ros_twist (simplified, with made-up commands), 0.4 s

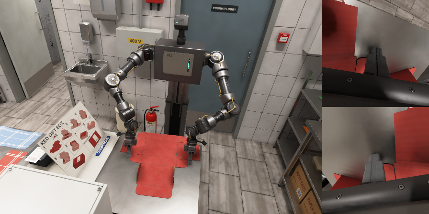R 646 -212 895, 49 5 -87, -86 -9 -50, 0. L 606 187 896, 50 6 -87, 86 9 50, 0. Base. Camera 1517 155 1930, -81 -15 -57, -21 98 4

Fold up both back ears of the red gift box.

right_twist: {linear: {x: -0.001, y: 0.007, z: 0.015}, angular: {x: 0.00, y: 0.00, z: 0.00}}
right_gripper: {position: 0.000}
left_twist: {linear: {x: 0.003, y: -0.008, z: 0.017}, angular: {x: 0.00, y: 0.00, z: 0.00}}
left_gripper: {position: 0.005}
cmd_vel: {linear: {x: 0.000, y: 0.000}, angular: {z: 0.000}}
